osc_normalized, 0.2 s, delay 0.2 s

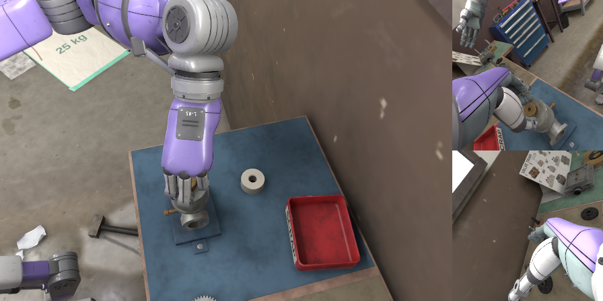R 467 -353 270, 88 37 -29, 26 -90 -36, 96, tips 15 -12 123, 21 106 124, 4 106 125, -13 107 122. L 490 -14 132, 0 0 -100, 39 92 0, 32, tips 15 -23 124, 24 -70 125, 6 -71 125, -10 -40 65. Camera 470 -280 611, 16 52 -84, 96 -28 1

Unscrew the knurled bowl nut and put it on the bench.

[0.000, 0.000, 0.000, 0.000, 0.000, 0.000, -1.00, 0.000, 0.000, 0.000, 0.000, 0.000, 0.000, 0.000, 0.000, 0.000, 0.000, 0.000, 0.000, 0.000, -0.002, 0.001, -0.005, 0.007, -0.248, 0.59, 0.000, 0.000, 0.000, 0.000, 0.019, 0.000, 0.000, 0.019, 0.000, 0.000, 0.000, 0.000]
